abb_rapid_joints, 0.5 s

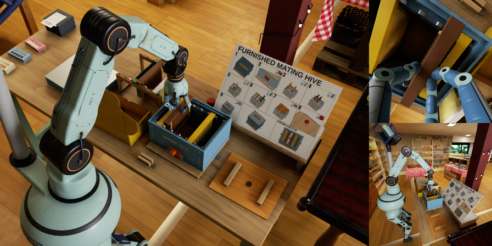R joints 3 22 110 -6 43 -94, 435 -41 177, -5 -7 -100, -9 99 -7, 13, tips 0 -26 147, 5 7 144, -6 7 144. Torso joints 291. Base. Camera -295 -681 1284, 48 40 -78, 64 -77 0
MoveAbsJ [2.8,22.4,110.4,-5.8,43.3,-93.5], vmax, fine, tool0;
g_MoveTo 12.8;
Set_thumb [0.0,-25.7,147.0];
Set_index [5.3,6.6,144.3];
Set_middle [-6.3,6.6,144.1];
Set_torso [290.6];
Set_base [0.0,0.0,0.0];

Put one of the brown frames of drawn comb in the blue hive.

MoveAbsJ [2.7,24.3,111.3,-6.2,40.2,-92.9], vmax, fine, tool0;
g_MoveTo 0.0;
Set_thumb [0.0,-6.7,139.2];
Set_index [-8.1,-5.5,133.8];
Set_middle [7.5,-4.4,134.1];
Set_base [-0.1,0.0,0.0];
